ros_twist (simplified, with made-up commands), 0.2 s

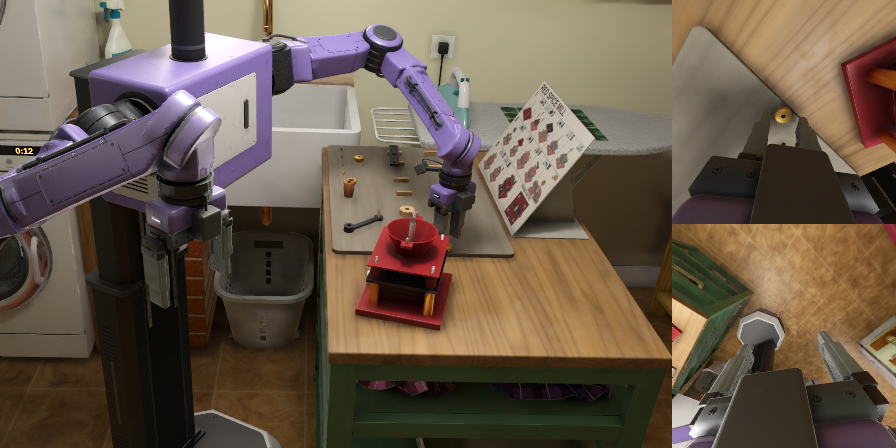R 352 -414 309, 0 0 -100, -21 -98 0, 94. L 476 333 52, 0 0 -100, -44 -90 0, 38. Base. Camera 873 -1079 851, -38 79 -48, 89 45 4

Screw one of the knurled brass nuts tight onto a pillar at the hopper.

right_twist: {linear: {x: 0.000, y: 0.000, z: 0.000}, angular: {x: 0.00, y: 0.00, z: 0.00}}
right_gripper: {position: 0.094}
left_twist: {linear: {x: 0.011, y: 0.002, z: -0.044}, angular: {x: 0.00, y: 0.00, z: 0.00}}
left_gripper: {position: 0.038}
cmd_vel: {linear: {x: 0.000, y: 0.000}, angular: {z: 0.00}}
